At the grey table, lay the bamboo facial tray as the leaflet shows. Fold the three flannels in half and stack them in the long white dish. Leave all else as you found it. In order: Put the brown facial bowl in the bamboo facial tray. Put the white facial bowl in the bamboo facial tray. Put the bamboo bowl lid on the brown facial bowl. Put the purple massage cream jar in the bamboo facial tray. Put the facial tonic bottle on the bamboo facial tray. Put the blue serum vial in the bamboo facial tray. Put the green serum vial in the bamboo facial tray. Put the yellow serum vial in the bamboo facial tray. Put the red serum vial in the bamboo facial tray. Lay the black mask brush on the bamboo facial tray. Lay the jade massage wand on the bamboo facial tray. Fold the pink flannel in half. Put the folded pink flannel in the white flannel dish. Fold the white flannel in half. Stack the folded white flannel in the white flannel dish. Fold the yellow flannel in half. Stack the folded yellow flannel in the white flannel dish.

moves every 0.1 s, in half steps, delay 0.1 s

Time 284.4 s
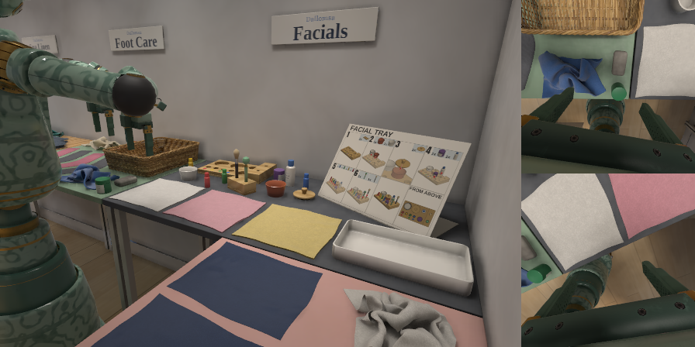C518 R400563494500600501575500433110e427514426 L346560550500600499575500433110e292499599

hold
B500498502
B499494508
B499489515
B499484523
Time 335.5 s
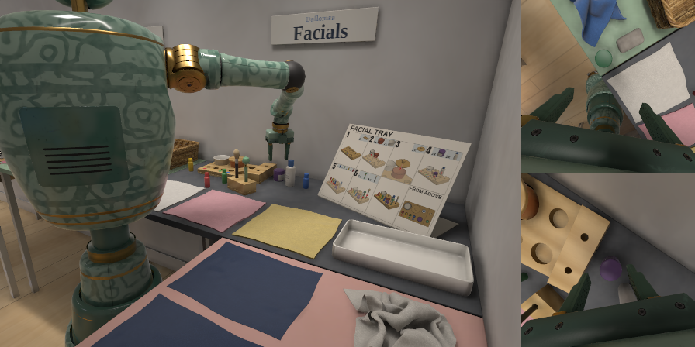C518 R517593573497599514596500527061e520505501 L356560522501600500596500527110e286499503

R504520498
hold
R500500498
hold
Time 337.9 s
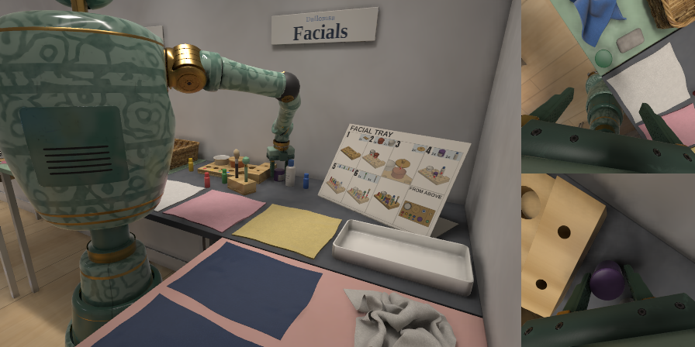C518 R517609573496599513596500527049e517512506 L356560522501600500596500527110e286499503

R500498498500500500496
R500500500
hold
hold
R500494500500500500496
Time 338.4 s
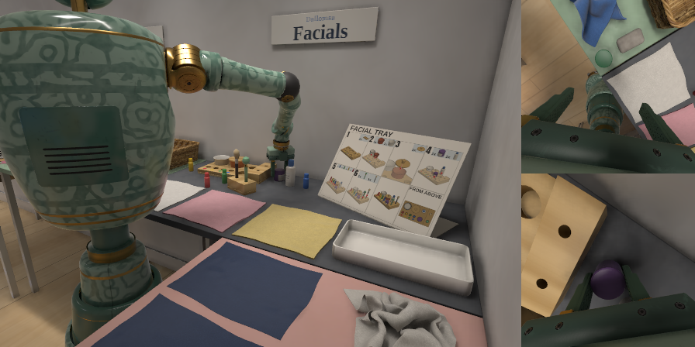C518 R517609572496599513596500527047e517512505 L356560522501600500596500527110e286499503

R500486500
R500472500
R498462498
R494448499
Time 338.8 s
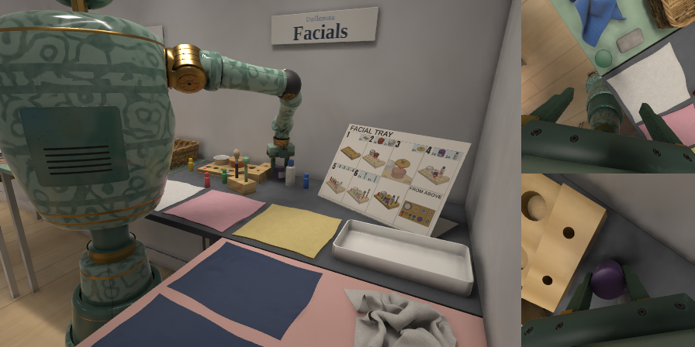C518 R517603573497599514596500527047e519509504 L356560522501600499596500527110e286499503

R492440499500502502500
R486444502500514502500
R478454503500528500500
R472466505500534500500
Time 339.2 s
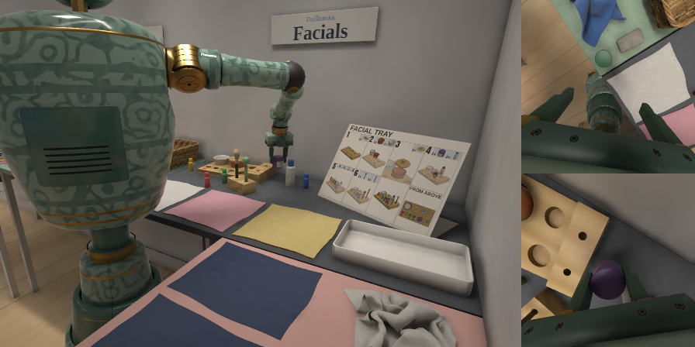C518 R514592573498599514599500516047e520504500 L356560522501600500596500527110e286499503

R472476505500534500500
R470482504500534500500
R466484504500534500500
R466488504500534500500
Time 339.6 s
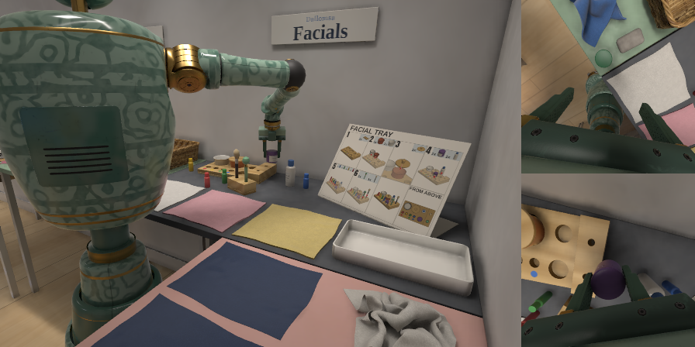C518 R507587574502599514599500490047e520503501 L356560522501600499596500527110e286499503

R464490504500534500500
R462492505500534502500
R464494506500534500500
R464496504500534500500
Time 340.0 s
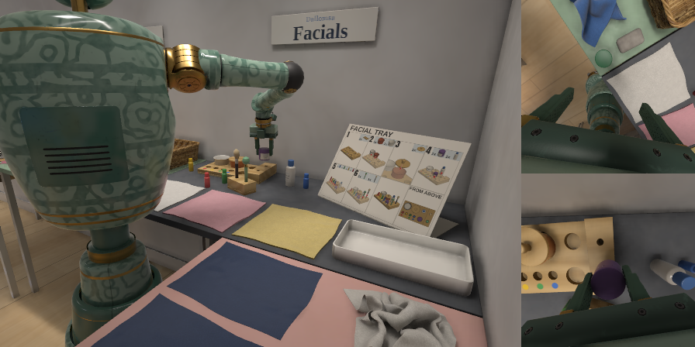C518 R499585575505599513593500464047e519505503 L356560522501600500596500527110e286499503

R462498505500534500500
R462500505500534500500
R464500504500534500500e488508522
R466500504500534500500
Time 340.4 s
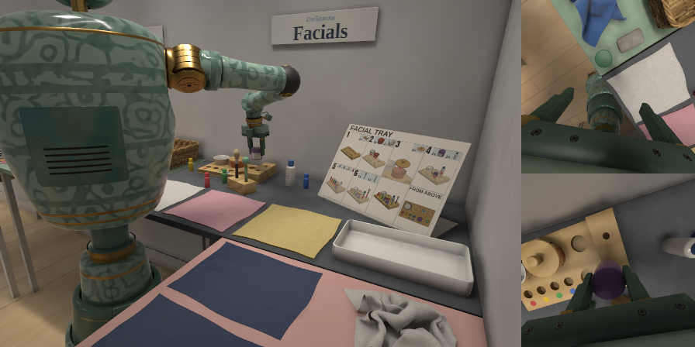C518 R491585576508599511580500441047e517508507 L356560522501600500596500527110e286499503

R464502504500534500500
R466508504500534500500
R468508504502534500500
R470512504502534500500
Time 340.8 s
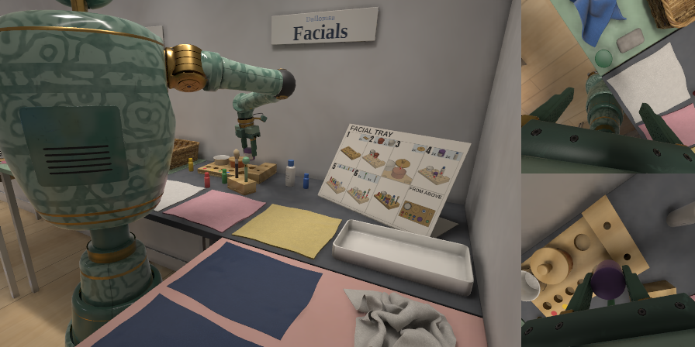C518 R484587577511599509562500421047e514511512 L356560522501600499596500527110e286499503

R474518501500532500500
R478530501500526500500
R480540502500520500500
R488544501
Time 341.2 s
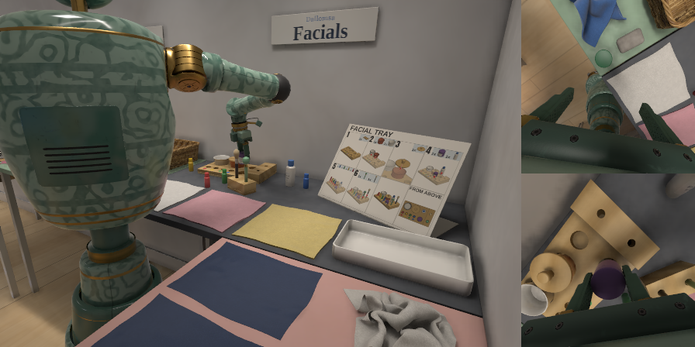C518 R478594578513599506544500410047e510515517 L356560522501600500596500527110e286499503

R496538498
R500526498
R500514500
hold
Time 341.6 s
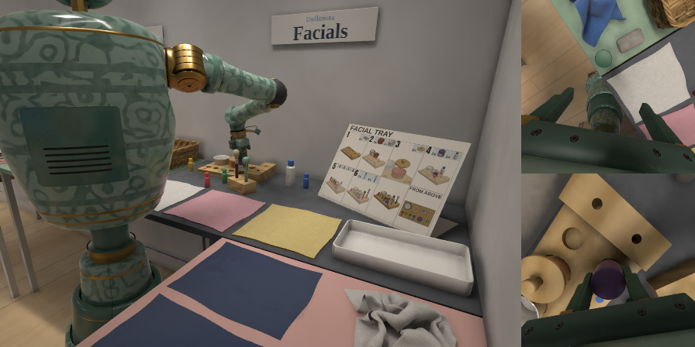C518 R478600578513599506543500410047e508518518 L356560522501600500596500527110e286499503

hold
R500498498
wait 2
R500502498500502500500
R500504498
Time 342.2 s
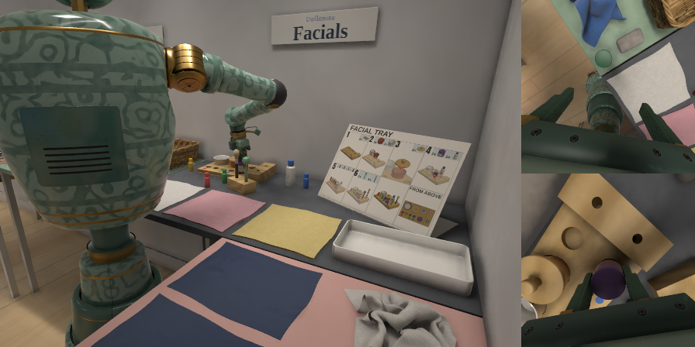C518 R478601578513599506543500410047e508518518 L356560522501600500596500527110e286499503

R500506498
R500506498
R500504498
R500504500
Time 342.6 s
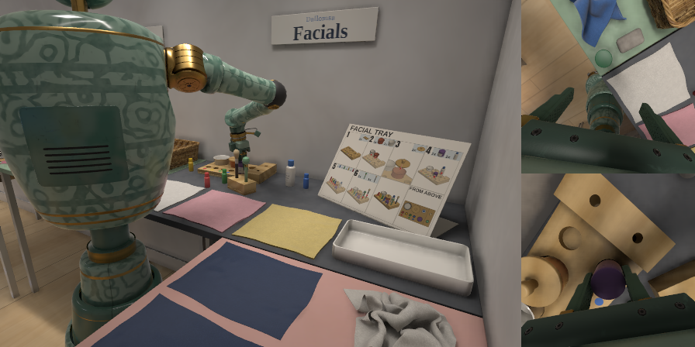C518 R478602578513599506543500410047e508519518 L356560522501600500596500527110e286499503

R500504500
R500504500
R500506498
R500506498
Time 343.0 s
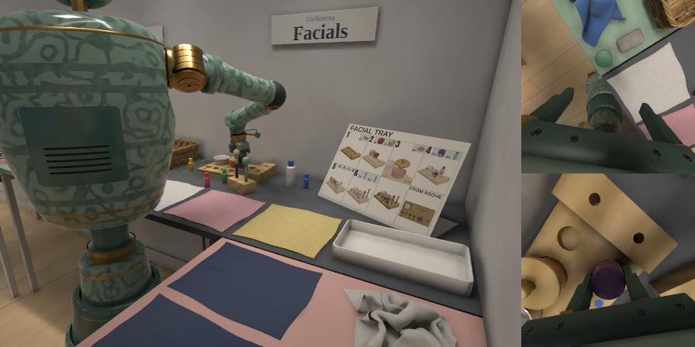C518 R478603578513599506543500410047e507519518 L356560522501600500596500527110e286499503

R500506500
R500508500
R500508498
R500504498
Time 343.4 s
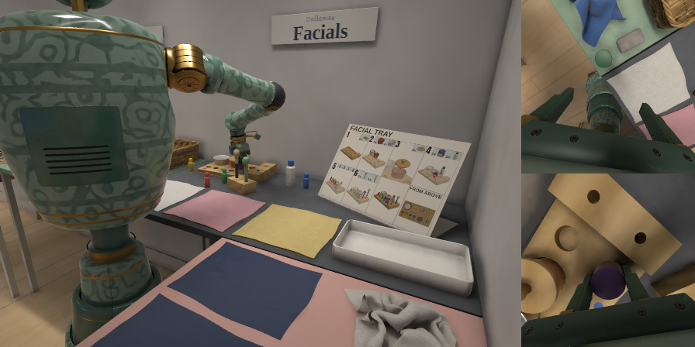C518 R478606578513599506543500410047e507520518 L356560522501600500596500527110e286499503

R500502500
R500502500
R500498500
hold
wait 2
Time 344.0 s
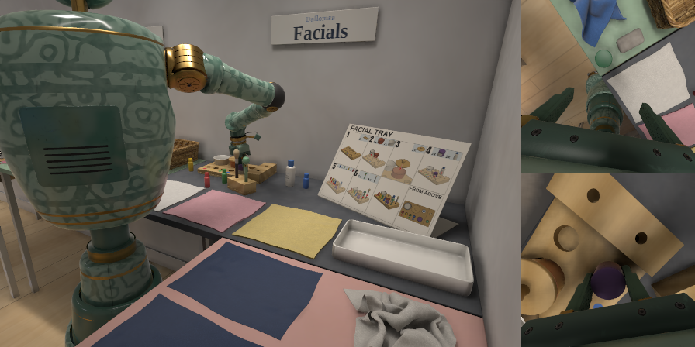C518 R478606578513599506543500410047e507521518 L356560522501600499596500527110e286499503

hold
hold
R500500498500500500511
hold
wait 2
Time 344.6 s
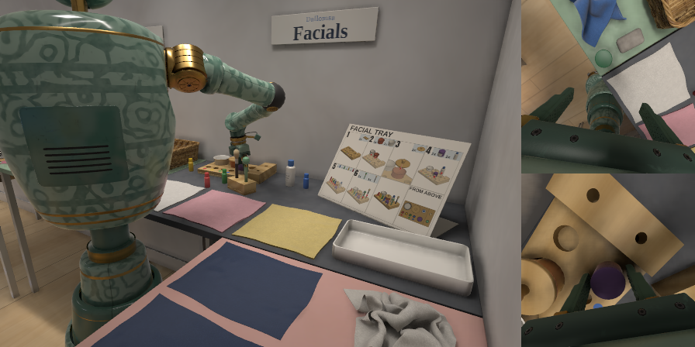C518 R478606578513599506543500410058e507521518 L356560522501600500596500527110e286499503

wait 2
R500490500
R500480500
R500468498
R502454498
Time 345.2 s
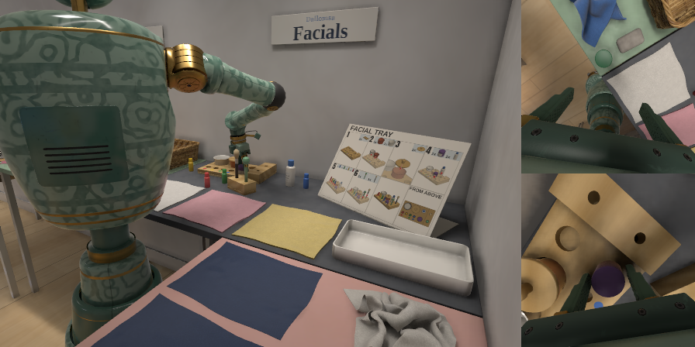C518 R478603578513599506543500410058e508519518 L356560522501600499596500527110e286499503

R506434497
R511424495500496500500
R527426487500486500500
R542436481502476498500
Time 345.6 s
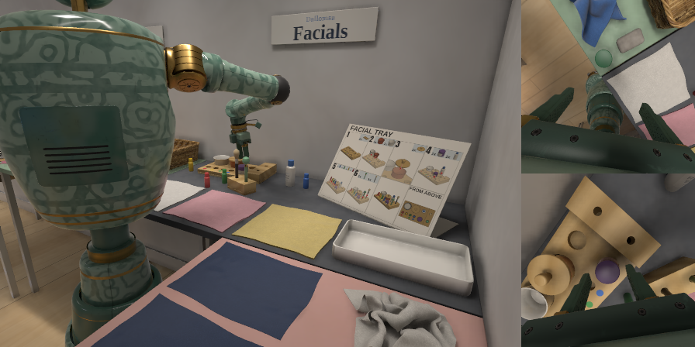C518 R480589577512599507545501411058e513512513 L356560522501600499596500527110e286499503

R556450477502470498500
R563462472502468498500
R569474470502468498500
R573482467502468498500
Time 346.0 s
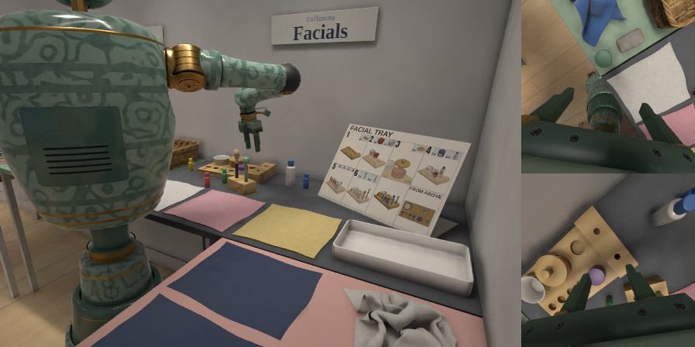C518 R493578571512599512565501424058e520502501 L356560522501600499596500527110e286499503

R574488465502472498500
R577492467502474498500
R577496467502474498500
R576504465500476498500
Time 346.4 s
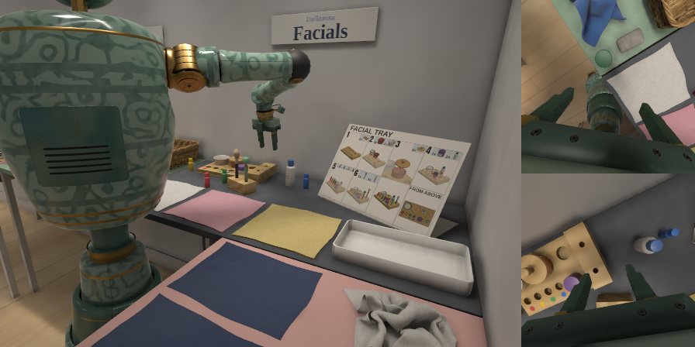C518 R509576565511598516580501440058e524494489 L356560522501600499596500527110e286499503

R574512465500482498500
R571520469502486498500
R553528475
R534534484
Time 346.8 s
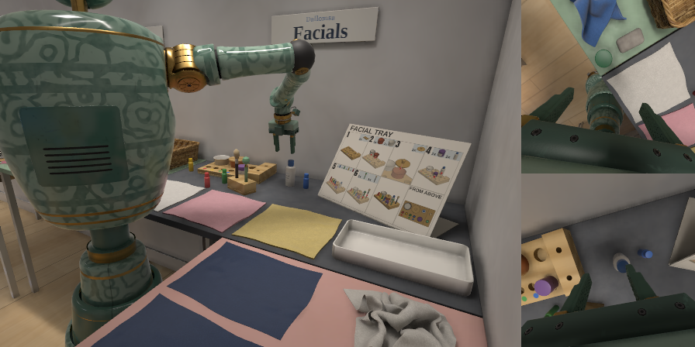C518 R526580558510598518587500451058e524490484 L356560522501600500596500527110e286499503

R517528492
R506518497
R500508498
hold
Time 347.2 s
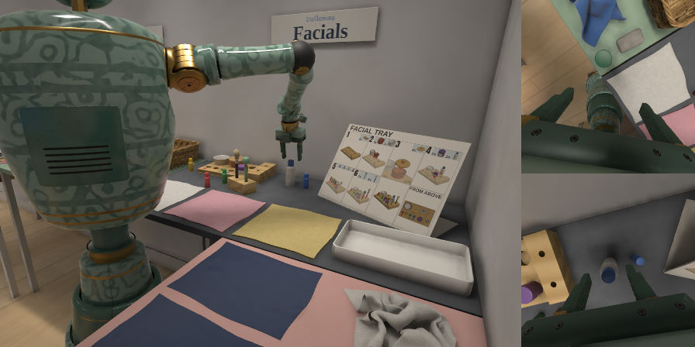C518 R529585556510598518587500451058e524491485 L356560522501600500596500527110e286499503

hold
R500502500
R500506500502504498500
R502512498504510498500
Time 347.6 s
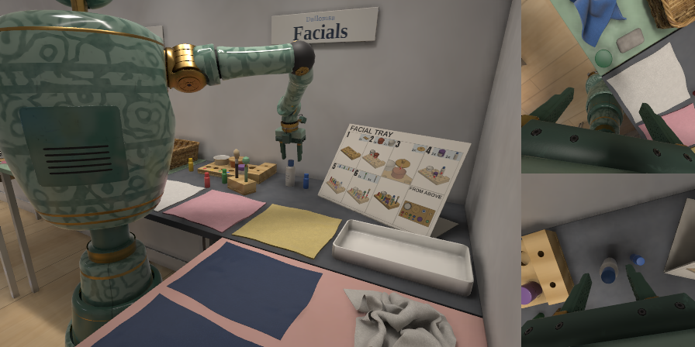C518 R529586556510598518587500450058e524491485 L356560522501600500596500527110e286499503

R500520498506516497500
R500528500507520495500
R500534500507522493500
R500538500505516495500
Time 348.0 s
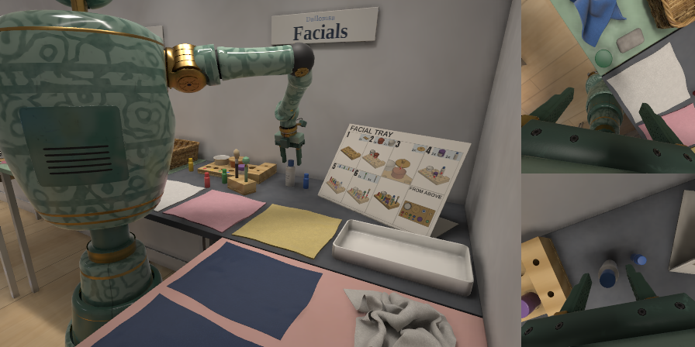C518 R529591556516596521580500439058e524493488 L356560522501600500596500527110e286499503

R500538498504510498500
R500532498
R502524498
R500516500
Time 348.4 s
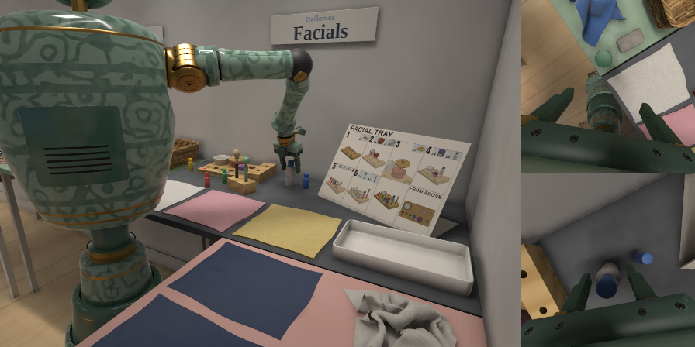C518 R529599556519596522575500434058e523497491 L356560522501600500596500527110e286499503

R500508500
R500504500
hold
hold
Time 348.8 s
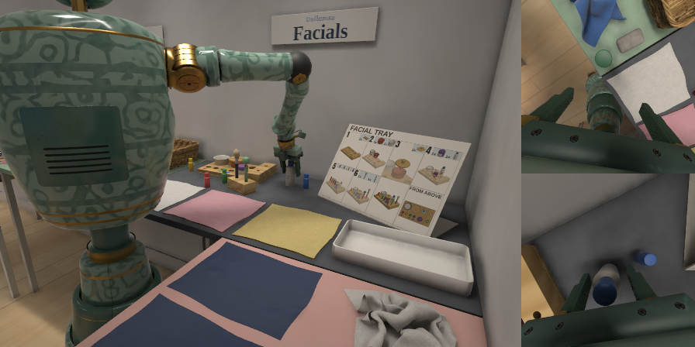C518 R529602556519596522575500434058e523498492 L356560522501600500596500527110e286499503

R500498500500500500496
hold
R500498500500500500496
hold
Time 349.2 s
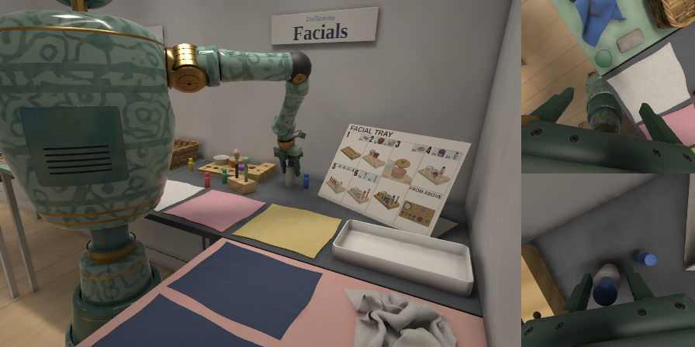C518 R529601556519596522575500434054e523498492 L356560522501600500596500527110e286499503

R500498498500500500496
hold
R500500500500500500496
hold
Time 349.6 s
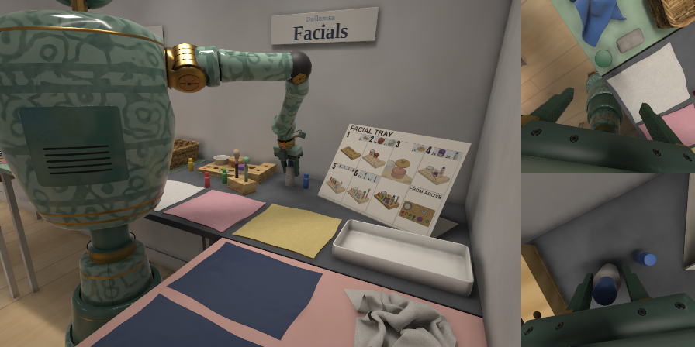C518 R529601556519596522575500434043e523497492 L356560522501600500596500527110e286499503

R500500500500500500496
hold
R500500498500500500496
hold
R500498498500500500496
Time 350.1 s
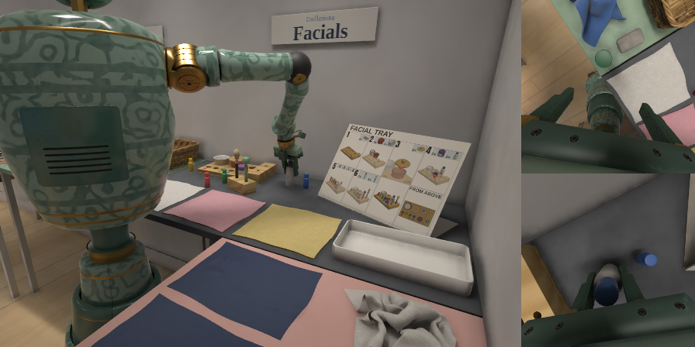C518 R529601556519596522575500434037e523498492 L356560522501600500596500527110e286499503

hold
R500498500500500498496
hold
hold
hold
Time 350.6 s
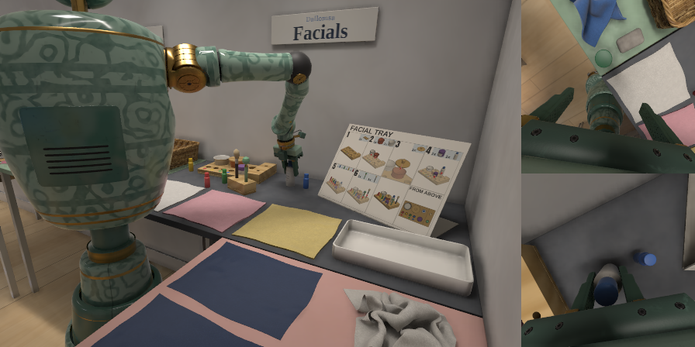C518 R529601556520596522575499434037e523498492 L356560522501600500596500527110e286499503

R500494498
R500486498
R500472500
R498462500e504486481
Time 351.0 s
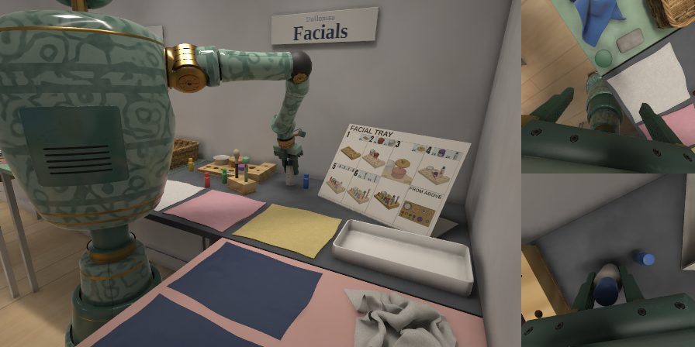C518 R529598556520596522576499434037e524496490 L356560522501600499596500527110e286499503

R496450502e505484473
R493444507500502502500
R484444514500504502500
R475448523500506500500
